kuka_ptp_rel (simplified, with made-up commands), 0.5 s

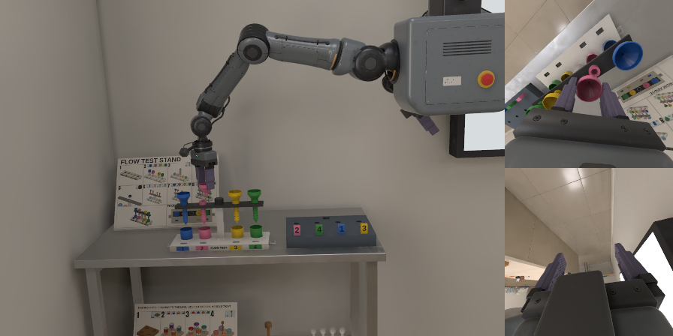R joints 127 -20 -108 117 -72 46 135, 214 -22 367, -11 -57 -81, 98 -18 0, 94. L joints 2 107 -57 77 -38 28 30, 201 768 214, 0 -1 -100, 78 62 0, 44. Torso joints 619. Camera -1440 618 606, 98 -1 -20, -2 -100 -5

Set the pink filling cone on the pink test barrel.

L: PTP_REL {A1 -2.19, A2 -2.76, A3 3.25, A4 -5.04, A5 -2.56, A6 1.07, A7 -1.58}
L: GRIP(38.0)
